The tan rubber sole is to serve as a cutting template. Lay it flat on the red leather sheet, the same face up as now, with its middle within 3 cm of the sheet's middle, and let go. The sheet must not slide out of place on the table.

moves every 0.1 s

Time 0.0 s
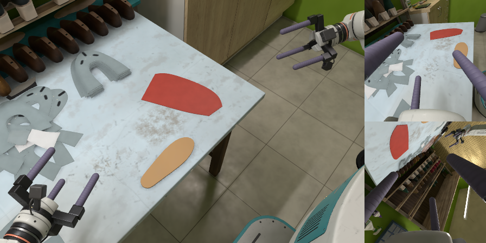C555 R584659428406521473529503404116e711673380 L438662328523525594597499476116e487582230

R500499499500500500485 L500499499
R496500495503497500500
R489502489508493500500 L501499499
R481503483511490500500
R475504478513488500500
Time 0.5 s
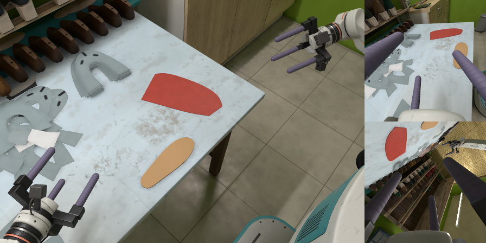C555 R578660422410525465540515409101e709670384 L438662328523525594597498476116e487582230

R471506475514487501500
R470507474514487501500
R470507473513487500500
R469507473513488500500
R469508474514488501500
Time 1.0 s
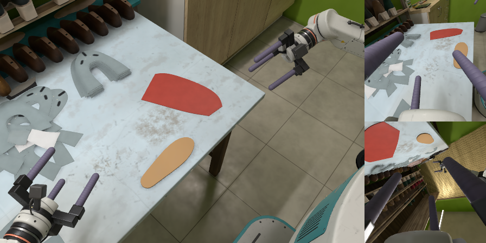C555 R560664408420536451560537429101e701659399 L438662328523525594597498476116e487581230

R470509475514487501500
R470509475514487500500
R470509475514488500500
R470510475514488501500
R470510475514488501500
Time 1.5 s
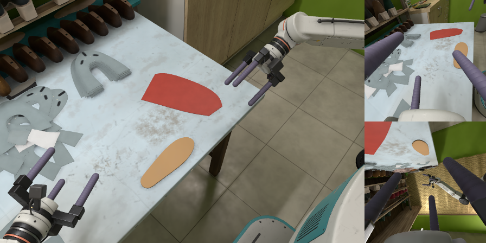C555 R543670395433549444574553458101e685639413 L438662328523525594597498476116e487581230

R470510476514487501500
R470511476513487501500
R470511476513488500500
R470511477514488500500
R470512477514488501500
